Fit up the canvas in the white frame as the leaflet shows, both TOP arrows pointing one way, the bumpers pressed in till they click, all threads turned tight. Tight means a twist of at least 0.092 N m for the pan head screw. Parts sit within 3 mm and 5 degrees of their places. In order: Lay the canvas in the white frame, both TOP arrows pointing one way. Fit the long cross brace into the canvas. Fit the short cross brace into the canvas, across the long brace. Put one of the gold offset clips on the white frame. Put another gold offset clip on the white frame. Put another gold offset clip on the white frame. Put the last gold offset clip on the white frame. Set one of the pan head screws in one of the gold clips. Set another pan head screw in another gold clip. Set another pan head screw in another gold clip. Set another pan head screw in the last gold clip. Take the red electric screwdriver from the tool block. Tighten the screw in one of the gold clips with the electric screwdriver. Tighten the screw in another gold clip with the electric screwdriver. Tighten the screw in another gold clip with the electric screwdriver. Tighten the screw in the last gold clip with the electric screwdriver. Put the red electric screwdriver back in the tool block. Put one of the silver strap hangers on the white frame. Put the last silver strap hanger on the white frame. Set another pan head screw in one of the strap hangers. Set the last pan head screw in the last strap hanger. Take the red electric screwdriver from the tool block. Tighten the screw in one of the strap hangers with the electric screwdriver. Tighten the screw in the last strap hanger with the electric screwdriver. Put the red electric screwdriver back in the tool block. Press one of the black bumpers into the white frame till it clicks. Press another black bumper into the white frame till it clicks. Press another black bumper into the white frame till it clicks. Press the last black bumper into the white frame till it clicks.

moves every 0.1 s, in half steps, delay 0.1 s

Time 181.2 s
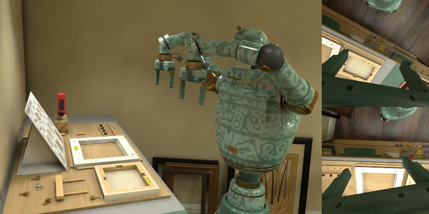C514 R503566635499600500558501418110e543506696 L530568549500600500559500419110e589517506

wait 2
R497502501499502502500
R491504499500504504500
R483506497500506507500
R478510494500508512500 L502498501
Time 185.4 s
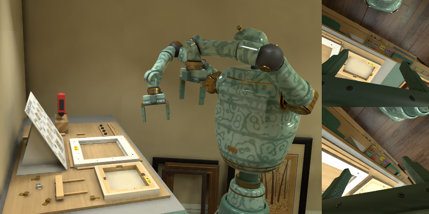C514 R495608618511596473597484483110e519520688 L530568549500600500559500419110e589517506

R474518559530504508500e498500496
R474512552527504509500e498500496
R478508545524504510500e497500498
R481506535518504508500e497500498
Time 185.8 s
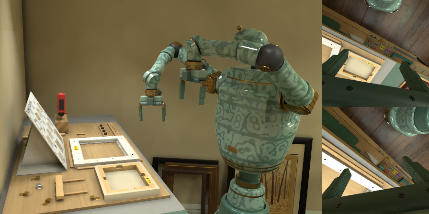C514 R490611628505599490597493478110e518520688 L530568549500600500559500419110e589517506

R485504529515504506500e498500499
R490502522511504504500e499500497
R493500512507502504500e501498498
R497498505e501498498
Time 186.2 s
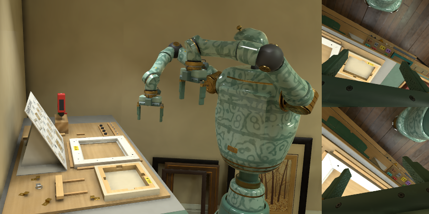C514 R487612633501600499597499475110e518521688 L530568549500600500559500419110e589517506

R501498503502500501500e498500499
Re498500499
hold
hold
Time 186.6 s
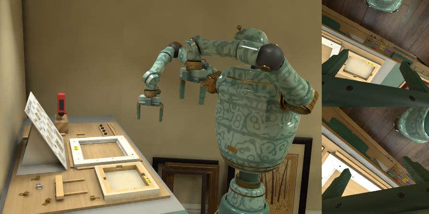C514 R487612634500600500597500475110e518521688 L530568549500600500559500419110e589517506

hold
L498500499501498503500
L494500499501496505500
L487500499502494508500
L480500498502492513500
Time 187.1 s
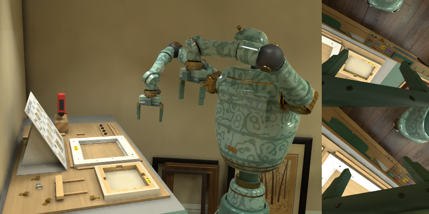C514 R487612634500600500597500475110e518521688 L529568549498600501560502420110e589518506

L473500495503490518500
L468500495504488521500
L464498495506488525500
L456494495509486528500
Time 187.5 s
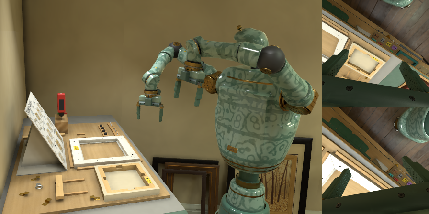C514 R487612634500600500597500475110e518521688 L524569548487599503565511424110e589519504

L449488496511486532500
L443482494511486537500e510508483
L441476493512486542500e515508479
L439468494515488546500e515514474
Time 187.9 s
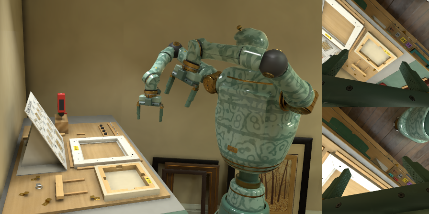C514 R486612634500600500597500475110e518521688 L511566547461592507567534434110e591522499

L438458496518490548500e513518475
L438446496518494552500e514520473
L443436499519498555500e514522473
L451424504521504559500e520520470
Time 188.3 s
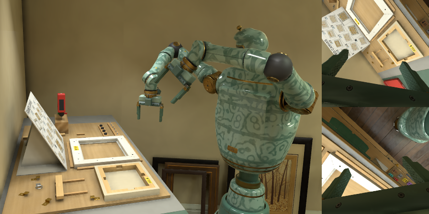C514 R487612634500600500597500475110e518521688 L500558546435575513557559443110e593525495

L463416508521510559500e520524470
L476406514520514561500e519524472
L491404523515520560500e518526473
L505402535511528560500e516524477
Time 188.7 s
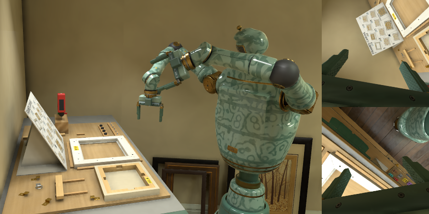C514 R487612634500600500597500475110e518521688 L491541547412540526523584451110e597529490

L519410546505534559500e510522483
L532422560497540556500e503516490
L544438570490544552500e498512496
L557456580483548548500
